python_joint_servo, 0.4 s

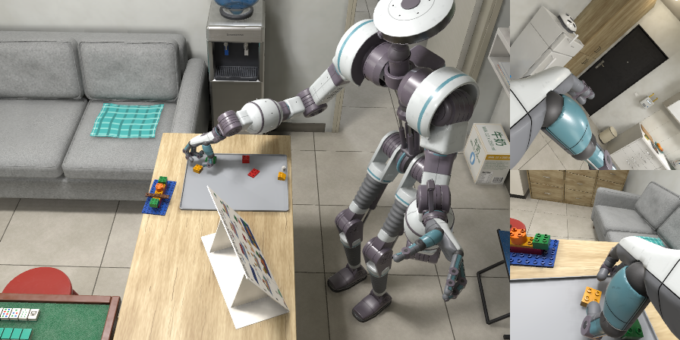R joints 12 33 5 109 7 -75 73, 610 -509 38, 26 15 -95, 49 -87 0, 26, tips 24 26 133, 25 90 135, 9 54 92. L joints 32 17 35 138 -11 -78 94, 541 621 525, 96 21 -16, 22 -98 0, 119, tips 21 14 152, 30 -130 154, 6 -130 154. Torso joints 519. Base. Camera 1315 1077 1616, -39 -62 -68, -85 53 0
right.servo_j([0.215, 0.582, 0.093, 1.897, 0.115, -1.301, 1.270])
right.gripper.move(0.026)
right.move_thumb(0.024, 0.026, 0.133)
right.move_index(0.025, 0.090, 0.135)
right.move_middle(0.009, 0.054, 0.092)
left.servo_j([0.550, 0.298, 0.615, 2.412, -0.191, -1.365, 1.633])
left.gripper.move(0.119)
left.move_thumb(0.021, 0.014, 0.152)
left.move_index(0.030, -0.130, 0.154)
left.move_middle(0.006, -0.130, 0.154)
torso.move(0.519)
base.move(0.000, 0.000, 0.000)

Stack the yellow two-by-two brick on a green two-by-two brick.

right.servo_j([0.222, 0.566, 0.064, 1.849, 0.087, -1.256, 1.285])
right.gripper.move(0.020)
right.move_thumb(0.024, 0.031, 0.133)
right.move_index(0.025, 0.085, 0.135)
left.move_thumb(0.021, 0.013, 0.152)
